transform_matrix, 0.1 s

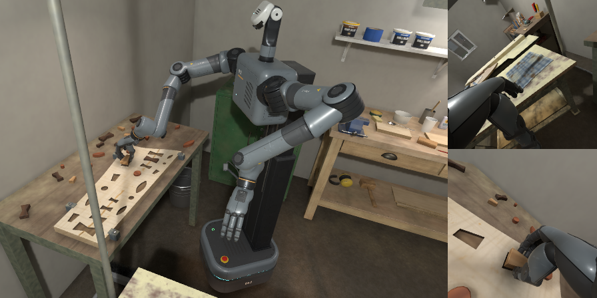R 647 -126 899, 0 0 -100, 84 -55 0, 26, tips 17 25 123, 25 68 125, 6 68 124, -13 42 57. L 322 456 984, 0 0 -100, -60 -80 0, 96, tips 17 13 122, 29 -106 123, 6 -107 125, -18 -107 121. Base. Camera 645 1065 1725, -33 -77 -54, -94 33 11
right matrix: 0.545 0.838 0.002 0.647 0.838 -0.545 0.003 -0.126 0.004 0.000 -1.000 0.899; gripper: 0.026; thumb: 0.017 0.025 0.123; index: 0.025 0.068 0.125; middle: 0.006 0.068 0.124; ring: -0.013 0.042 0.057
left matrix: 0.799 -0.601 0.003 0.322 -0.601 -0.799 0.001 0.456 0.002 -0.003 -1.000 0.984; gripper: 0.096; thumb: 0.017 0.013 0.122; index: 0.029 -0.106 0.123; middle: 0.006 -0.107 0.125; ring: -0.018 -0.107 0.121
base: 0.000 0.000 0.000

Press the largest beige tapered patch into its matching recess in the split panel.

right matrix: 0.553 0.833 0.002 0.647 0.833 -0.553 0.003 -0.127 0.004 0.000 -1.000 0.899; gripper: 0.011; thumb: 0.018 0.038 0.120; index: 0.024 0.060 0.123; middle: 0.006 0.062 0.122; ring: -0.013 0.041 0.057
left matrix: 0.799 -0.601 0.003 0.322 -0.601 -0.799 0.002 0.456 0.002 -0.003 -1.000 0.984
